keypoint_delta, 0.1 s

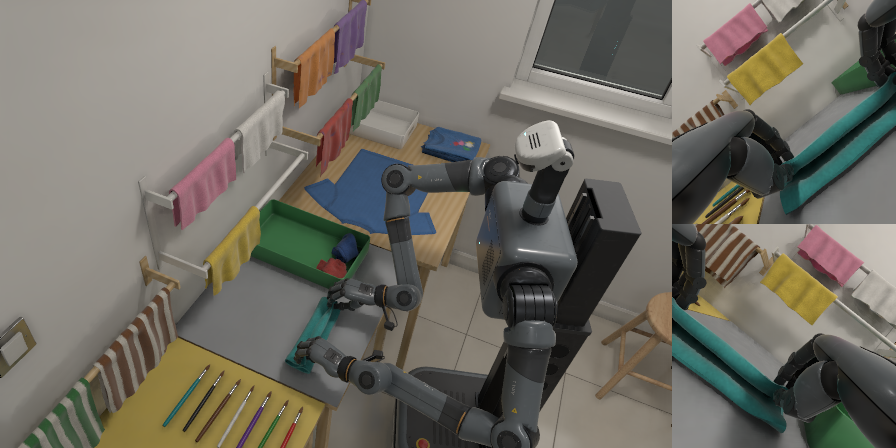R 83 1301 1034, -58 80 17, -77 -60 21, 1, tips 18 41 122, 25 59 125, 6 59 125, -13 56 121. L 10 1301 857, -51 80 32, 68 60 -42, 0, tips 17 -43 121, 25 -60 124, 6 -59 124, -13 -57 121. Base. Camera 1346, 5 68 73, 100 -7 0

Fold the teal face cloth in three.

R504496499516512494491493501t499488503i500502500m500503500r500505500 L504496499517514489490491506t499515503i500498500m500497500r500495500 B500500500
